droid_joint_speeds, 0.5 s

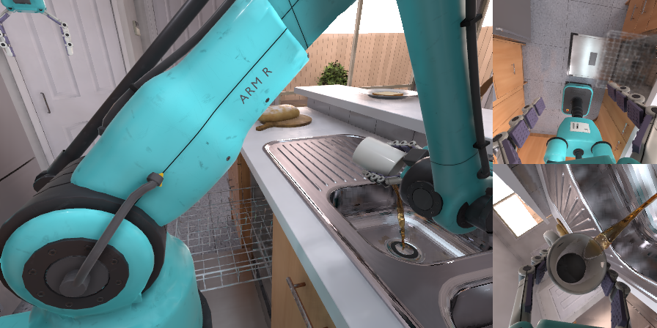R joints 88 46 150 75 85 46, 296 -711 997, 96 -5 -26, -15 71 -69, 76. L joints -5 42 62 0 90 25, 656 121 1263, 0 0 -100, 34 -94 0, 116. Torso joints 158. Camera -169 -276 1240, 90 -18 -40, -21 -98 -3

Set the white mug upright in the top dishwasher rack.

[0.01, 0.11, 0.23, 0.24, -0.18, 0.12, 0.43, 0.00, 0.00, 0.00, 0.00, 0.00, 0.00, 0.00, 0.000]
